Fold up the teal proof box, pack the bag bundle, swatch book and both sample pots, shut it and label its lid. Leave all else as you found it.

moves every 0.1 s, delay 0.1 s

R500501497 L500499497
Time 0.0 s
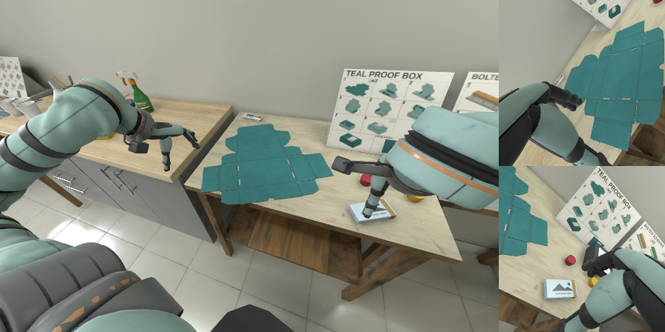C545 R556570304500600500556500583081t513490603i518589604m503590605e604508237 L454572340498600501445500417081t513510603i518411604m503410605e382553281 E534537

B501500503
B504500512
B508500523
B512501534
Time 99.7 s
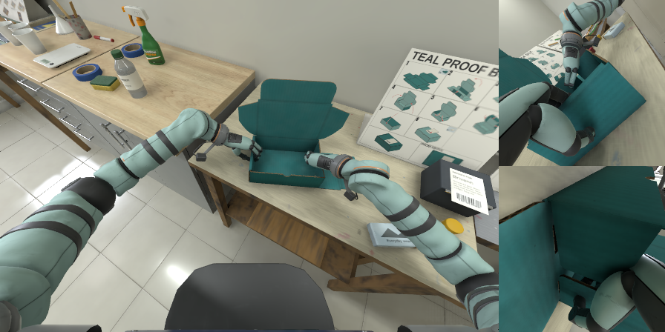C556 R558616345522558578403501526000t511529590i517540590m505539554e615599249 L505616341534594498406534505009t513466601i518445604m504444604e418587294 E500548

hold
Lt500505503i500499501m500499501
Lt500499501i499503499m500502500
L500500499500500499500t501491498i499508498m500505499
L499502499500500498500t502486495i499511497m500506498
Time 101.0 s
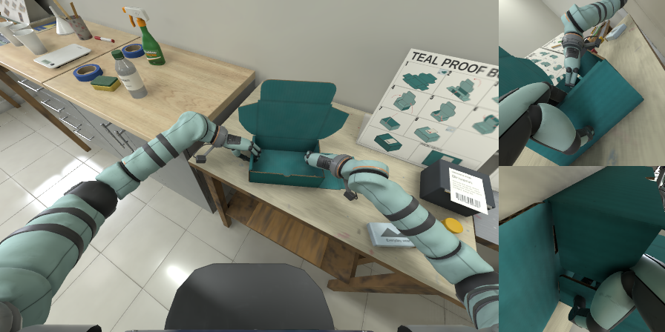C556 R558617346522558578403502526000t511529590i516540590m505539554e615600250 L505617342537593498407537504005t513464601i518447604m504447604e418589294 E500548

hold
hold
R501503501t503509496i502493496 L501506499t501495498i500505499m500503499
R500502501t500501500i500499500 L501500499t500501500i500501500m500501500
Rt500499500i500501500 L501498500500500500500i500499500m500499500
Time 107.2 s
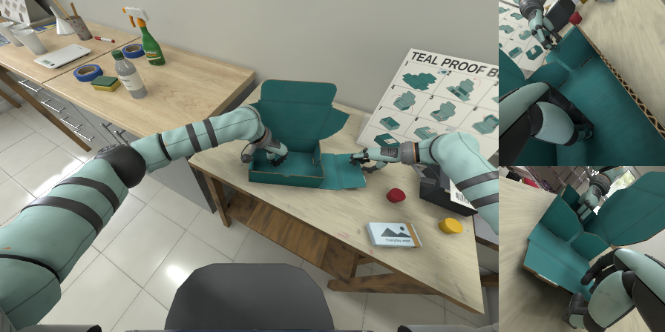C556 R590618334477597510412474540008t516526587i514557591m505537562e628581251 L524620339500600500400500494000t510463604i515458605m504457605e437575307 E500548

R496511501t501501501
R491503501t500499502
R488499502t500500502
R486499502t501501501
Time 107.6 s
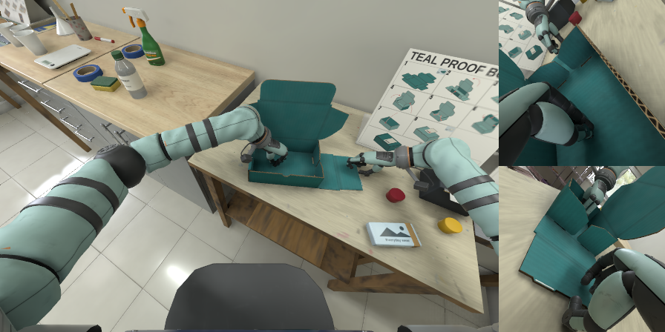C556 R589622334477597511412475540012t514522591i514557591m505537562e626584251 L524620339499600501400499494000t510463604i515459604m504457605e436575307 E500548

R488498502501500501500
R490497502501500502500
R492493502t503506497
R493489502500501502500t503508495
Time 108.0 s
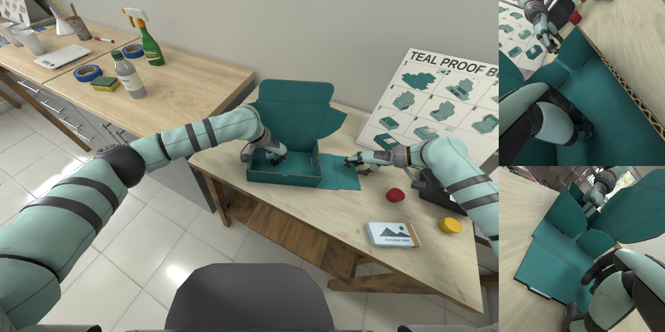C556 R587620334476596511412474540017t513517594i514557591m505537562e626584251 L524620339499600501400499494000t509463604i515459604m504457605e436575307 E500548

R492485501
R491483501501500502500t503511494
R489482502501500503500
R489482502501500503500t504510496
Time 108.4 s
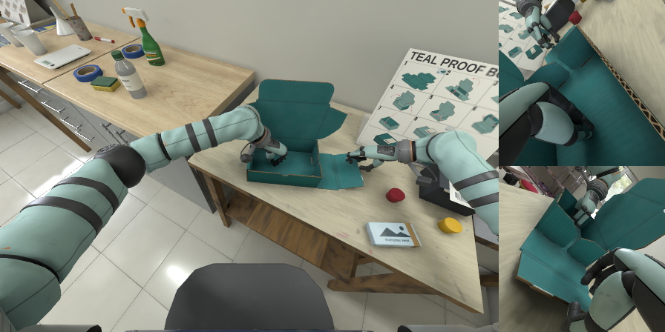C556 R585613334474596512413471540014t513520589i514557591m505537562e628581251 L524620339499600501400499494000t509463604i515459604m504457605e436575307 E500548

R488482502501500503500
R488481502501501503500t503505499
R488481502501500503500t499497502
R486481502501500502500t498495503
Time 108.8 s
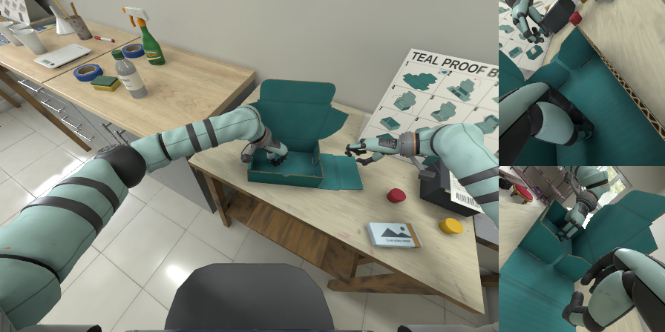C556 R580605335470594514414467540007t517527588i514557591m505537562e629579252 L525620339500600501400500494000t509463604i515459604m504457605e437575307 E500548

R482481502t498495503
R479482503
R477483504499500499500
R475484504498500497500
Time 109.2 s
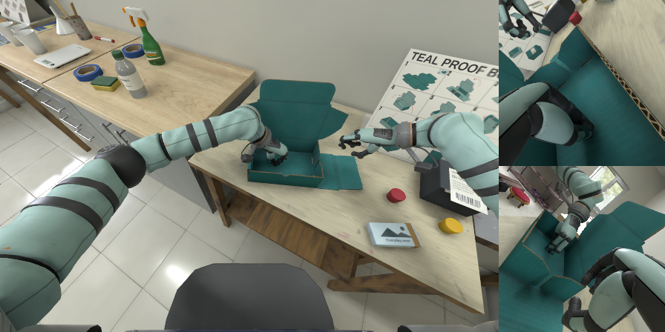C556 R571598336471595514414468540011t515523591i514557591m505537562e629576256 L525620339500600501400500494000t509463604i515459604m504457605e437575307 E500548

R473487504498500497500e496495518
R472490504499500497500e493497519
R473494503499500496500e493497519
R476496503498500496500
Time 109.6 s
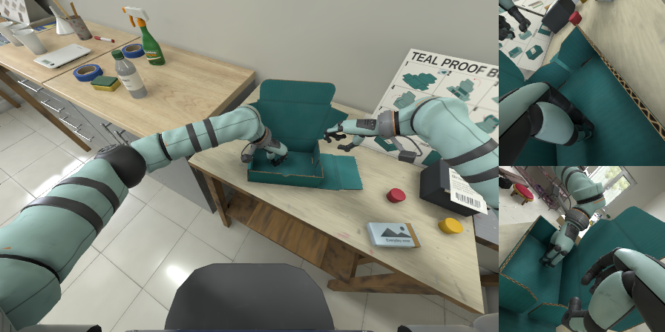C556 R560594337477597511412474541011t515523591i514557591m505537562e627574264 L525620339500600501400500494000t509463604i515459604m504457605e437575307 E500548

R485498502
hold
hold
hold
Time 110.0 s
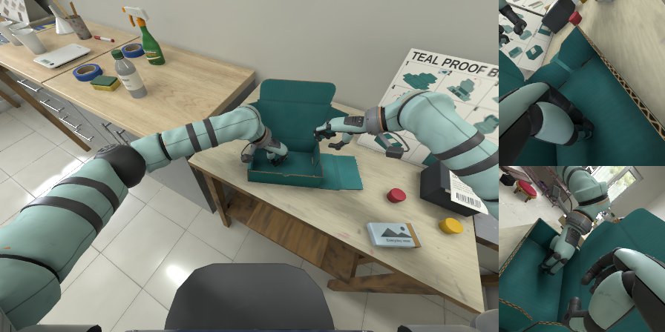C556 R556593337478597510412476541011t515523591i514557591m505537562e626573267 L525619339500600501400500494000t509463604i515459604m504457605e437575307 E500548

hold
hold
R501501502
R501502503
hold
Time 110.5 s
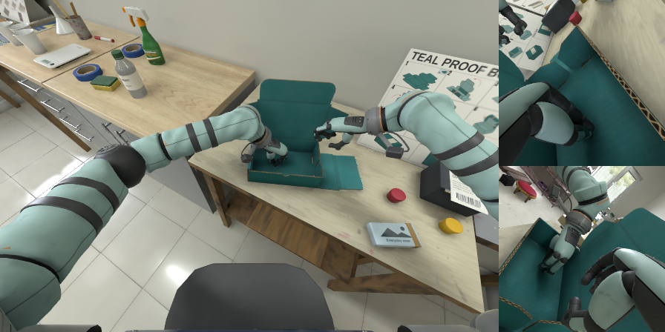C556 R556594338478597510412476541011t515523591i514557591m505537562e625574267 L525619339500600501400500494000t509463604i515459604m504457605e437575307 E500548

hold
R521494498
R542490495500500499500
R549492494
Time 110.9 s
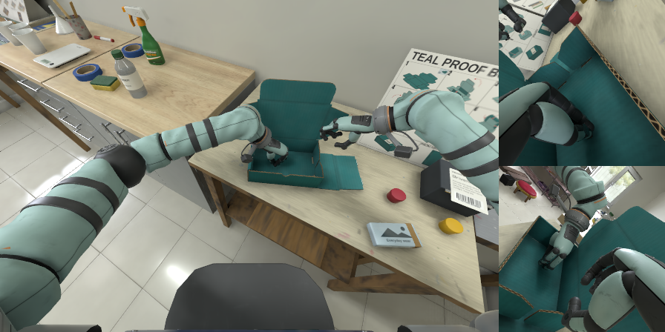C556 R565592337479597511412476541011t515523591i514557591m505537562e629570263 L525619339500600501400500494000t509463604i515459604m504457605e437575307 E500548

R549499495499500499500
R545513496
R540526497
R532535497
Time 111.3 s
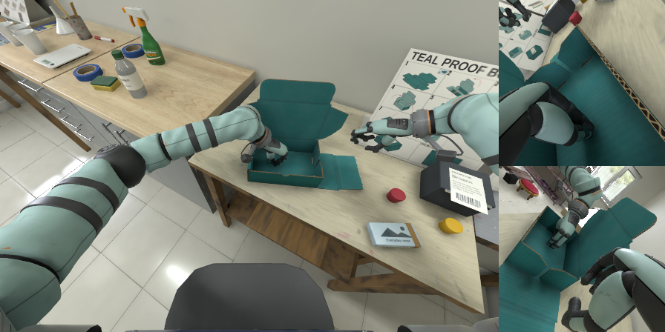C556 R584597335479597510412477541012t515523591i514557591m505537562e632570254 L525619339500600501400500494000t509463604i515459604m504457605e437575307 E500548

R524539498
R515537499
R507533500
R502531500
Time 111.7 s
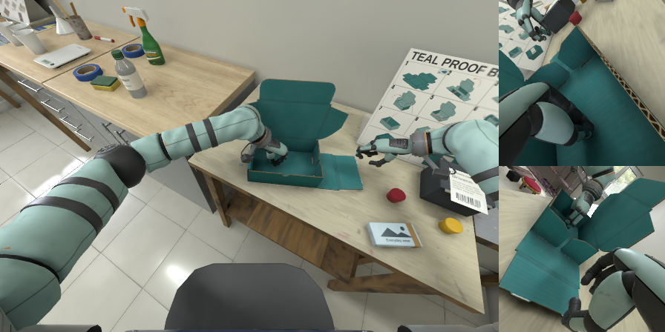C556 R592611334479597510412477541012t515523591i514557591m505537562e631576251 L524619339500600501400500494000t509463604i515459604m504457605e437575307 E500548

R500528500
R500517500500500499500
hold
hold
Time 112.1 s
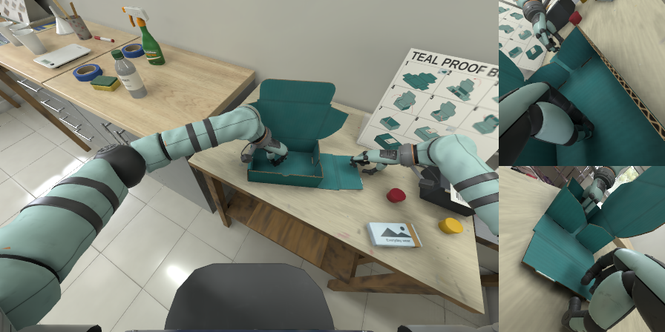C556 R592621334480597510412477541012t515523591i514557591m505537562e628582251 L524619339500600501400500494000t509463604i515459604m504457605e437575307 E500548

hold
hold
R497503502
R495507502499500499500
R494507502
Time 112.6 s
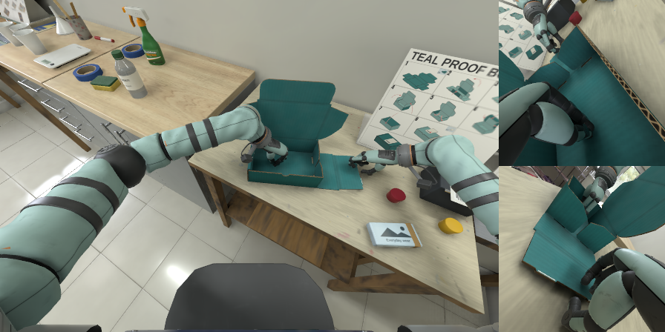C556 R591622334480598509411478541011t515523591i514557591m505537562e627582252 L525619339500600501400500494000t509463604i515459604m504457605e437575307 E500548

R494504501
R492503501
R490502501
R492499501t500499501
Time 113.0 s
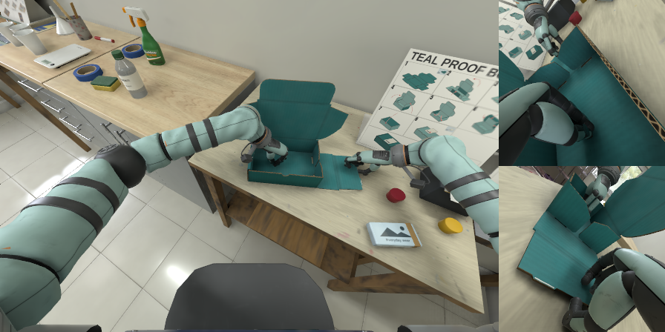C556 R588623335481598509411479541012t513522590i514557591m505537562e627583253 L524619339500600501400500494000t509463604i515459604m504457605e437575307 E500548

R494496501
R495494501
R495492501t502502499
R494490501
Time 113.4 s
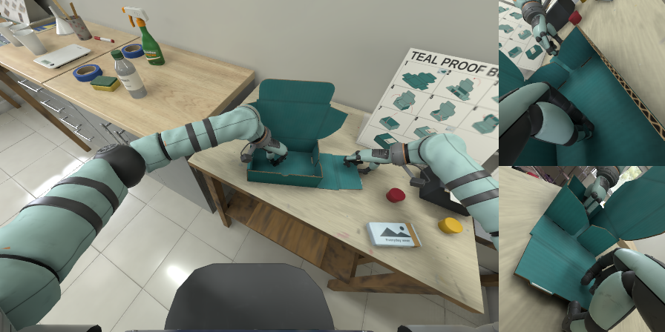C556 R587621335481598509411479541014t513520592i514557591m505537562e627582253 L524619339499600501400499494000t509463604i515459604m504457605e436575307 E500548

R493490501
R491490502t503504498
R491490502t503505498
R498491500501500503500
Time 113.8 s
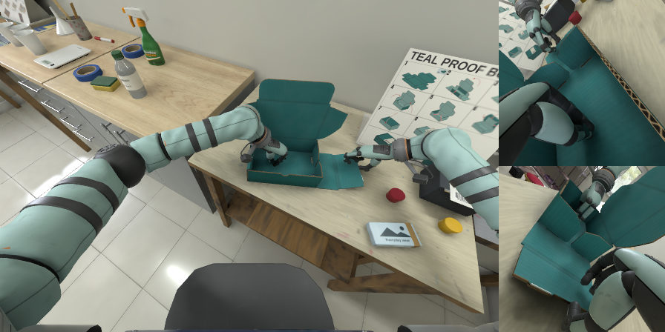C556 R585616335481598509411479541015t513519591i514557591m505537562e628580253 L524619339499600501400499494000t509463604i515459604m504457605e436575307 E500548

R506494499502500505500t503506498
R510504499t503505498
R511515499
R507519500t501501500
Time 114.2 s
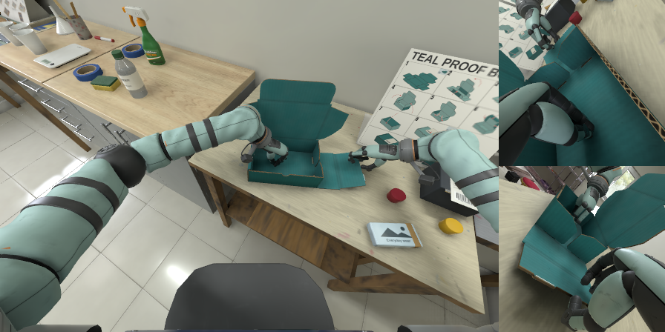C556 R589618334477597511412474541009t516525589i514557591m505537562e628582251 L525619339500600501400500494000t509463604i515459604m504457605e437575307 E500548

R503517500t499498501
R497510501
R493502501t498497501
R491500501
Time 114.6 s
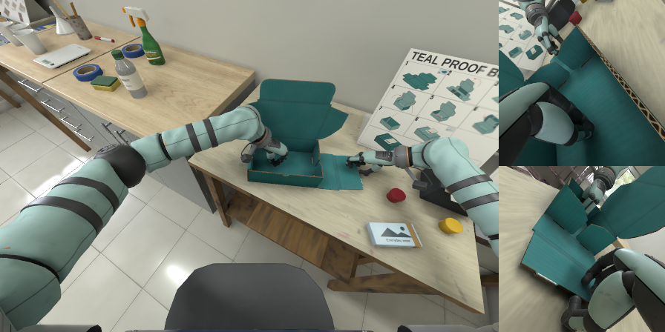C556 R589622335477597511412474541012t515522590i514557591m505537562e626584251 L525619339500600501400500494000t509463604i515459604m504457605e437575307 E500548

R490500502t499499501
R492498502500500501500
R496496501501500502500
R498492501t500501500i500500501
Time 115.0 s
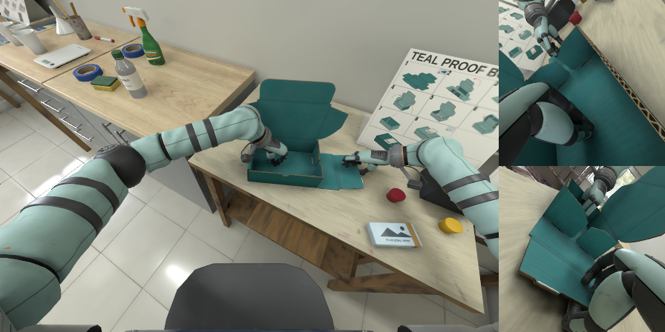C556 R586622335476596511413473540013t514521591i514557591m505537562e626585251 L525619339500600501400500494000t509463604i515459604m504457605e437575307 E500548

R498488500
R497485500500500501500
R497483501501500502500t500501499
R495482501501500502500
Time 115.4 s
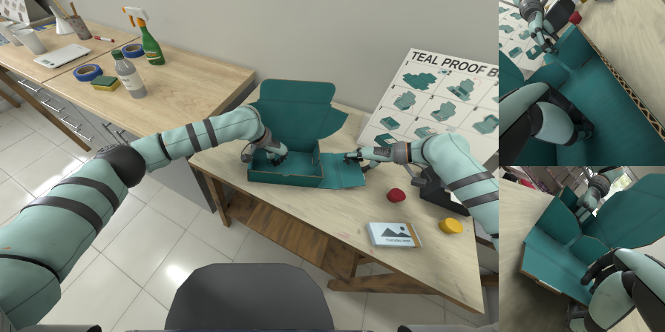C556 R585616335474596513413471540012t514522591i514557592m505537562e627582251 L525619339500600501400500494000t509463604i515459604m504457605e437575307 E500548

R494482501500500502500
R492481502501500502500
R490481502501500502500
R488481501501500503500
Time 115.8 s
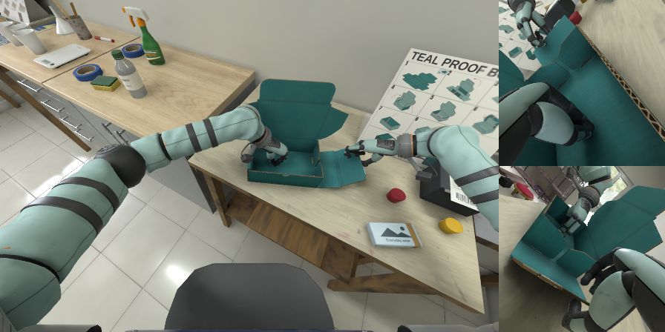C556 R581608335471595514414468540012t514522591i514557592m505537562e628580252 L525619339500600501400500494000t509463604i515459604m504457605e437575307 E500548

R485481502
R482481502t501501500
R480481503
R477483503499500499500
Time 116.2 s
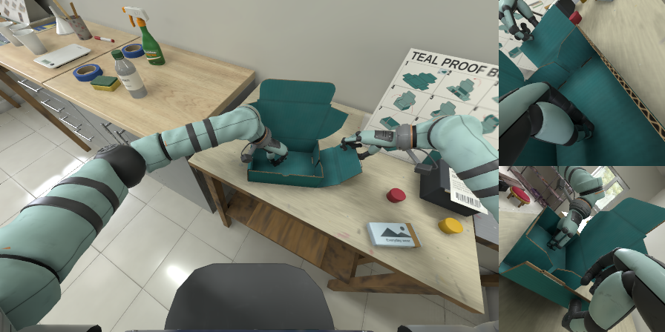C556 R575601336470594514415467540012t514522591i514557592m505537562e629578254 L524619339500600501400500494000t509463604i515459604m504457605e437575307 E500548

R474485503498500497500t501501499
R472488504498500496500
R472490504498500496500
R473494504499500497500
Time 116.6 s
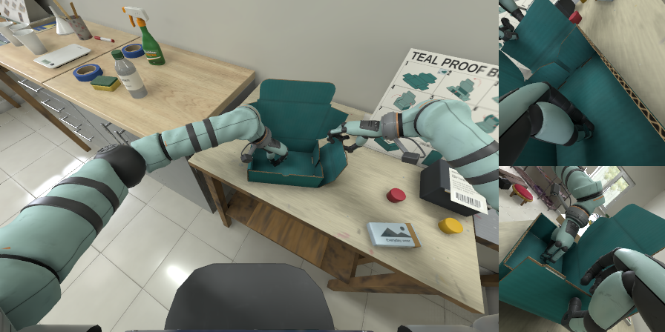C556 R564595337474596512413472541012t515522590i514557592m505537562e628574261 L525619339500600501400500494000t509463604i515459604m504457605e437575307 E500548

R475497503499500497500t500501500
R485498502499500498500
hold
hold
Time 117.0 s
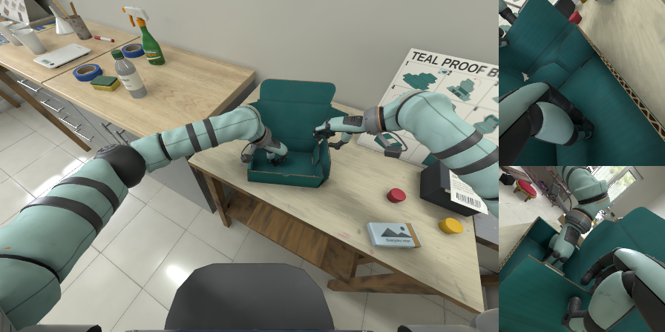C556 R556594338478597510412476541012t515522590i514557592m505537562e626572268 L525619339500600501400500494000t509463604i515459604m504457605e437575307 E500548

hold
R514499499499500499500
R529499497499499499500
R539501495500496501500e509499481
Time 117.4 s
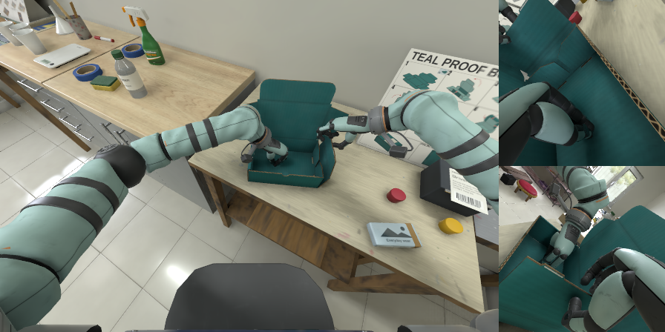C556 R562593337479597510412477541012t515522590i514557592m505537562e628571265 L525619339500600501400500494000t509463604i515459604m504457605e437575307 E500548

R545504493501493503500
R550506492502490505500t500500501
R553508492502488507500
R554508492502487507500t500499500
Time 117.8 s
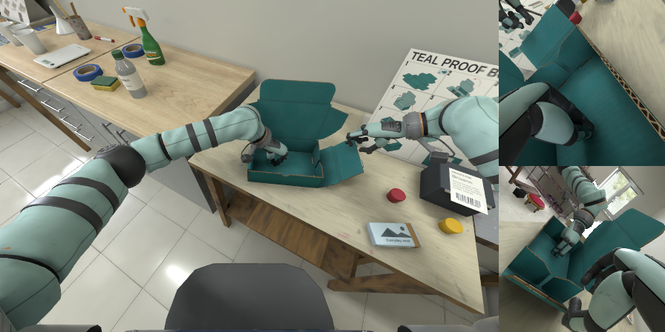C556 R583596334470595509409469527011t515523591i514557592m505537562e631572256 L525619339500600501400500494000t509463604i515459604m504457605e437575307 E500548

R551507492501488506500
R531504495501492504500
R510501499
hold
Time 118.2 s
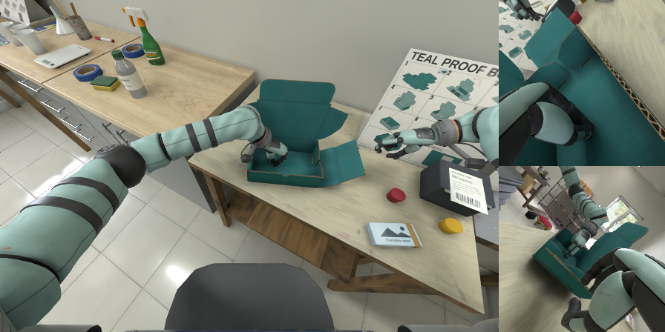C556 R596598331463592507409462515012t515522590i514557592m505537562e631572256 L524619339500600501400500494000t509463604i515459604m504457605e437575307 E500548

hold
hold
Rt500498503i499504504m500500503
Rt500489511i500514511m499501517
Rt500480514i501525513m498524537
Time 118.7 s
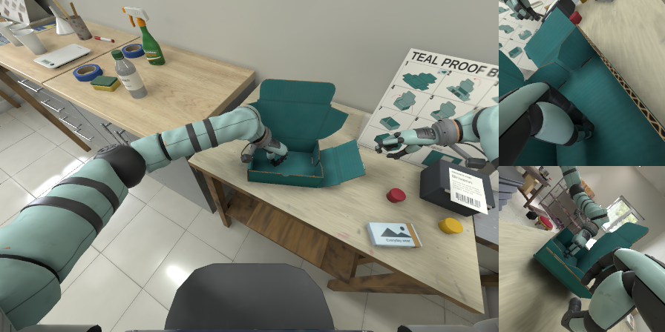C556 R596598331463593507409462516014t515521592i514559594m505536564e631572256 L525619339500600501400500494000t509463604i515459604m504457605e437575307 E500548

Rt500474510i502527507m498546538
Rt499478504i504518502m499546526
Rt498487500m500534508
Rt498494499i502503500m500517500 Lt506480490i502510495m499506497
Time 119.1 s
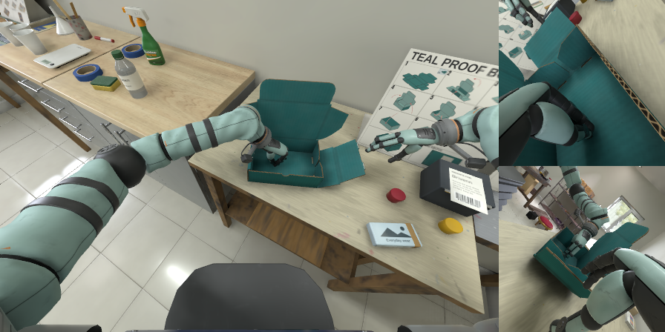C556 R596598331463593507409463516077t514494604i516588604m503578606e631572256 L525619339500600501400500494000t509463604i515459604m504457605e437575307 E500548

Rt499497499 Lm499505497
Rt500503500i500494501m500498499
R501500500499500500500t500509501i500488501m500490500
R502501500t500508501i500489500m500488500 Lm501505498
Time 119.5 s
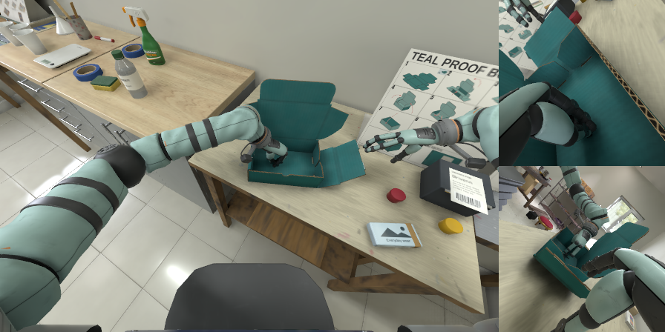C556 R597598331463593507409463516081t513492604i517585606m503587605e631572256 L524620339500600501400500494000t510460603i518462603m502457604e437575307 E500548

R502502500t500506500m500494500
R502502499t500505500i500500499m500495500 Lt505482492i498508496m502506498
R503506499t500501500i501500500m500499500
R503511498t500508500i500495500m500496500
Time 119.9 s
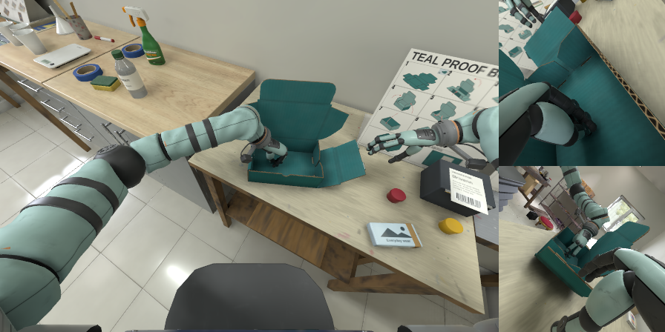C556 R597599331463593506409463516064t513501604i517576605m503577605e631572256 L524620339500600501400500494000t510460603i519463603m503457604e437575306 E500548

R501513498t500502500i500499500m500499500 L500511498499501500500i497506497
R499512500t500507500i500496500m500498500
R499510500t500499500i500502500m500500501
R499508500m500500501 Li500508495
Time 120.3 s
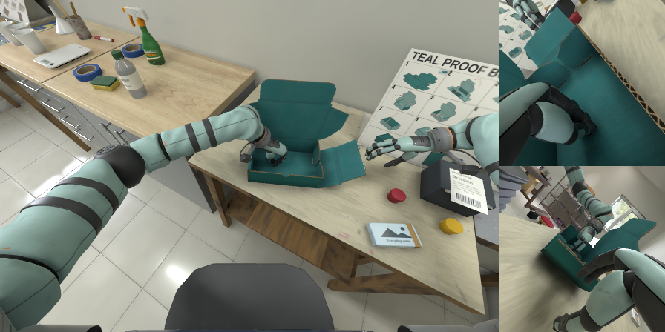C556 R597604330463593506409463516056t513505605i518573605m503575605e630575255 L524620339500600501400500495000t510460603i516462603m504457604e437575306 E500548

R499507501m500501500
R499506501499500500500t500498500m500500499
R499504501 Li501508496
hold
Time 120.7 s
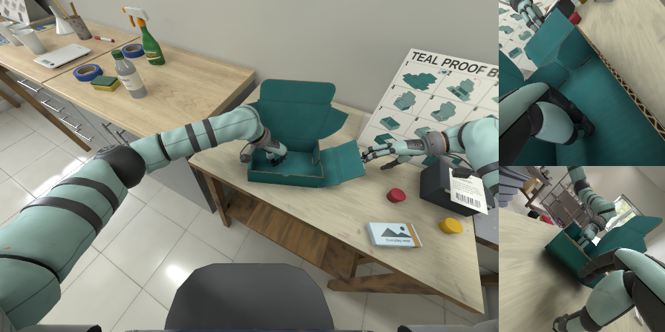C556 R597607330463593506409463516059t513504605i518575605m503576605e629576255 L524620339500600501400500494000t509460603i516462603m504457604e437575307 E500548

hold
hold
R486494502
R473489504
